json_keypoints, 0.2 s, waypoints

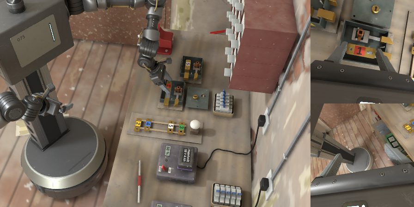R 354 -97 283, -30 69 -66, 94 32 -10, 110. L 520 430 68, 47 31 -83, 55 -84 0, 75. Base. Camera 1265 -528 1431, -41 47 -78, 74 67 1
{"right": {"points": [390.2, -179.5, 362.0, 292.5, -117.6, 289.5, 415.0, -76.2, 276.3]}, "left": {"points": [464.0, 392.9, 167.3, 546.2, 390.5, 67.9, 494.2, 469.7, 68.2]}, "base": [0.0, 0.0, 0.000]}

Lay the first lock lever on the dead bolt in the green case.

{"right": {"points": [390.2, -179.9, 361.9, 292.6, -118.0, 289.5, 415.1, -76.6, 276.3]}, "left": {"points": [464.1, 392.9, 162.1, 543.7, 394.5, 62.8, 497.1, 465.6, 62.9]}}
